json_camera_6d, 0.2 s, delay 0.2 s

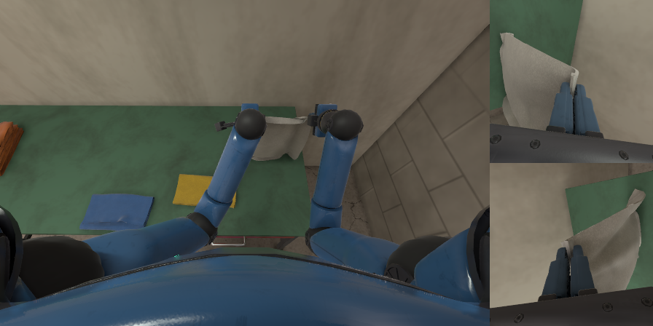R 241 -158 691, 0 -30 95, 0 95 30, 7. L 15 -160 693, 1 -30 95, 1 -95 -30, 6. Base. Head 0 60. Camera 1749, 0 -50 -87
{"right": {"position": [0.241, -0.158, 0.691], "rotation": [1.000, 0.000, -0.002, 0.000, 0.954, 0.301], "gripper": 0.007}, "left": {"position": [0.015, -0.160, 0.693], "rotation": [-1.000, -0.008, 0.004, 0.006, -0.955, -0.298], "gripper": 0.006}, "base": [0.000, 0.000, 0.000], "head": [-0.001, 1.051]}

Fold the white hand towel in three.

{"right": {"position": [0.241, -0.088, 0.699], "rotation": [1.000, 0.000, -0.002, 0.000, 0.980, 0.197], "gripper": 0.007}, "left": {"position": [0.015, -0.090, 0.701], "rotation": [-1.000, -0.007, 0.006, 0.006, -0.981, -0.194], "gripper": 0.007}, "base": [0.000, 0.000, 0.000], "head": [-0.001, 1.051]}
